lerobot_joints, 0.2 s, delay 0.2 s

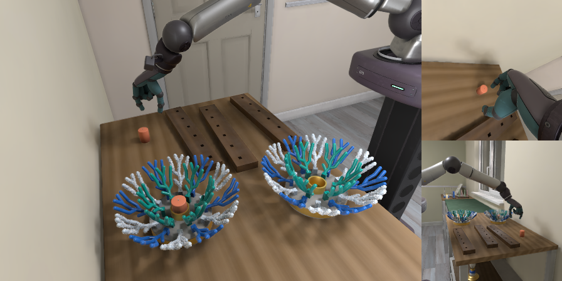R joints 35 70 46 57 99 -47 -114, 753 -223 138, 1 2 -100, 75 -66 -1, 31, tips 15 15 124, 15 79 125, 7 44 74, -10 40 66, -22 39 59. Torso joints 734. Base. Camera 810 531 508, -25 -78 -57, -94 34 -6
{"j1.pos": 35.1, "j2.pos": 69.6, "j3.pos": 45.6, "j4.pos": 56.7, "j5.pos": 98.9, "j6.pos": -47.1, "j7.pos": -114.0, "grip.pos": 33, "thumb_x.pos": 15.0, "thumb_y.pos": 14.9, "thumb_z.pos": 124.4, "index_x.pos": 15.2, "index_y.pos": 78.8, "index_z.pos": 125.3, "middle_x.pos": 6.5, "middle_y.pos": 43.7, "middle_z.pos": 74.4, "ring_x.pos": -9.7, "ring_y.pos": 39.9, "ring_z.pos": 65.9, "little_x.pos": -21.6, "little_y.pos": 38.9, "little_z.pos": 59.4, "t1.pos": 733.6, "forward.pos": 0.0, "left.pos": 0.0, "turn_left.pos": 0.0}

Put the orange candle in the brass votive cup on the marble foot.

{"j1.pos": 32.4, "j2.pos": 81.2, "j3.pos": 46.8, "j4.pos": 39.1, "j5.pos": 100.3, "j6.pos": -44.7, "j7.pos": -126.9, "grip.pos": 33, "thumb_x.pos": 15.2, "thumb_y.pos": 15.1, "thumb_z.pos": 124.4, "index_x.pos": 15.4, "index_y.pos": 78.9, "index_z.pos": 125.2, "middle_x.pos": 6.5, "middle_y.pos": 43.8, "middle_z.pos": 73.6, "ring_x.pos": -9.7, "ring_y.pos": 39.9, "ring_z.pos": 65.2, "little_x.pos": -21.1, "little_y.pos": 39.0, "little_z.pos": 58.8, "t1.pos": 733.7, "forward.pos": 0.1, "left.pos": 0.0, "turn_left.pos": 0.0}
